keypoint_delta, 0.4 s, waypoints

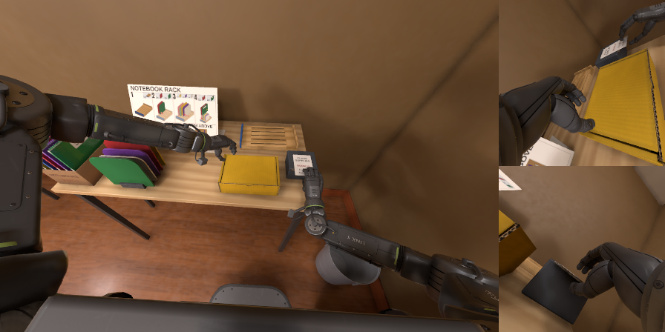R 219 528 395, 7 47 88, 4 -88 47, 25, tips 13 20 104, 18 58 105, 4 59 105, -10 59 102, -23 60 92. L -82 466 446, 18 97 16, -78 24 -58, 34, tips 12 -16 105, 18 -62 105, 4 -63 106, -10 -66 103, -23 -63 92. Base. Head 3 50. Camera 607, 0 76 64, 100 0 0

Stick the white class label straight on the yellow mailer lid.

R502500510500505498500497503t500501500i500500500m500499500l500500500 L465489546502496496488509461t501491499i500505500m500504499r500506499l500501500 B500500500
